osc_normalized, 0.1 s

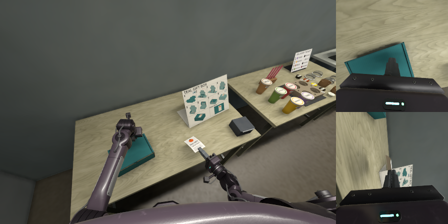R 421 -232 138, 90 40 -14, 13 6 99, 0. L 541 145 150, 26 0 -97, 0 -100 0, 0. Base. Camera 131 -10 860, 63 -7 -77, -11 -99 0

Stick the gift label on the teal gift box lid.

[0.000, 0.000, 0.000, 0.000, 0.000, 0.000, 1.00, 0.000, 0.000, 0.000, 0.000, 0.000, 0.000, 1.00, -0.041, 0.166, 0.000]
